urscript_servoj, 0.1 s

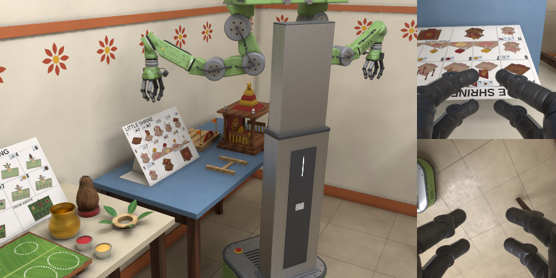R joints 82 20 53 45 105 165 108, 156 -708 400, 0 0 -100, 9 -100 0, 40, tips 18 -28 147, 18 28 147, -18 27 147, -18 -27 147. L joints 56 -25 93 50 71 -160 -46, 296 516 387, 0 0 -100, -49 87 0, 16, tips 19 16 147, 18 -16 147, -18 -16 146, -18 16 146. Torso joints 846. Base. Camera -1566 1150 895, 84 -42 -34, -44 -90 0
servoj([1.4268, 0.3464, 0.9330, 0.7832, 1.8264, 2.8807, 1.8796]) # right
rq_move(174) # right
set_thumb([0.018, -0.028, 0.147]) # right
set_index([0.018, 0.028, 0.147]) # right
set_middle([-0.018, 0.027, 0.147]) # right
set_ring([-0.018, -0.027, 0.147]) # right
servoj([0.9839, -0.4448, 1.6251, 0.8659, 1.2367, -2.7966, -0.8089]) # left
rq_move(222) # left
set_thumb([0.019, 0.016, 0.147]) # left
set_index([0.018, -0.016, 0.147]) # left
set_middle([-0.018, -0.016, 0.146]) # left
set_ring([-0.018, 0.016, 0.146]) # left
set_torso([0.846])
set_base([0.000, 0.000, 0.0000])

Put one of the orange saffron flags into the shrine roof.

servoj([1.4270, 0.3390, 0.9429, 0.7829, 1.8236, 2.8831, 1.8767]) # right
set_thumb([0.019, -0.028, 0.147]) # right
set_middle([-0.018, 0.027, 0.146]) # right
set_ring([-0.018, -0.027, 0.146]) # right
servoj([0.9880, -0.4418, 1.6217, 0.8660, 1.2384, -2.7956, -0.8127]) # left
set_thumb([0.019, 0.017, 0.147]) # left
set_index([0.018, -0.017, 0.146]) # left
set_ring([-0.018, 0.017, 0.146]) # left
set_base([0.012, -0.016, -0.0780])
